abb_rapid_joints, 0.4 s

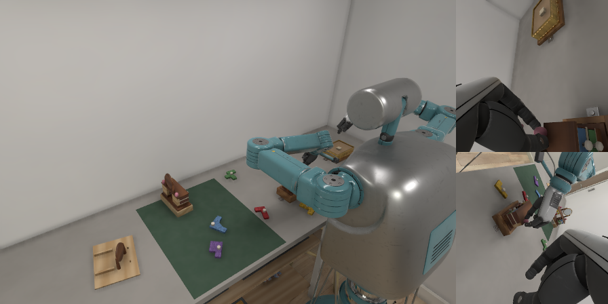R joints 100 87 -77 113 121 -67 -74, 450 -340 213, 39 0 -92, 1 100 0, 12, tips 15 28 124, 15 66 125, 7 44 74. L joints 98 4 -94 110 45 -81 54, 446 -88 109, 26 22 -94, -64 77 0, 2, tips 15 -34 125, 16 -59 126, 7 -44 67. Torso joints 236. Base. Camera -262 833 844, 70 -50 -51, -58 -82 1
T_ROB_R: MoveAbsJ [100.3,87.3,-76.9,113.3,120.6,-66.6,-73.5], vmax, fine, tool0;
T_ROB_R: g_MoveTo 11.8;
T_ROB_R: Set_thumb [15.0,27.7,124.1];
T_ROB_R: Set_index [14.9,65.5,125.3];
T_ROB_R: Set_middle [6.7,43.5,73.8];
T_ROB_L: MoveAbsJ [97.8,4.0,-94.1,109.9,44.7,-81.5,53.8], vmax, fine, tool0;
T_ROB_L: g_MoveTo 2.2;
T_ROB_L: Set_thumb [15.3,-34.4,124.6];
T_ROB_L: Set_index [15.9,-59.2,126.1];
T_ROB_L: Set_middle [6.7,-44.0,67.4];
Set_torso [236.0];
Set_base [0.0,0.0,0.0];

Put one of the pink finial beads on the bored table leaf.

T_ROB_R: g_MoveTo 11.5;
T_ROB_R: Set_thumb [15.2,27.9,124.1];
T_ROB_R: Set_index [14.9,65.2,125.3];
T_ROB_R: Set_middle [6.6,43.6,73.1];
T_ROB_L: g_MoveTo 6.5;
T_ROB_L: Set_thumb [15.4,-31.9,124.7];
T_ROB_L: Set_index [15.7,-62.9,126.3];
T_ROB_L: Set_middle [6.6,-44.1,66.8];
Set_base [0.0,0.2,0.0];
